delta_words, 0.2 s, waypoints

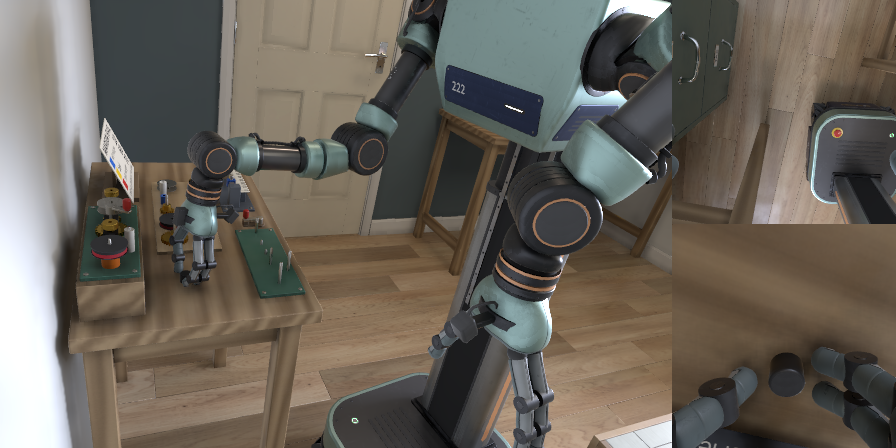R -207 541 780, -15 98 -14, 70 0 -71, 33, tips 0 -25 146, 12 25 147, -12 25 146. L 225 394 406, 0 100 0, -50 0 87, 126, tips 0 75 145, 12 -74 147, -12 -74 147. Base. Camera 561, 7 45 89, 99 -15 0

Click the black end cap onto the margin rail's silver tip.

R right 0 tipaway 0 close 8t500506500i500495500m500496500 L right 0 tipaway 0
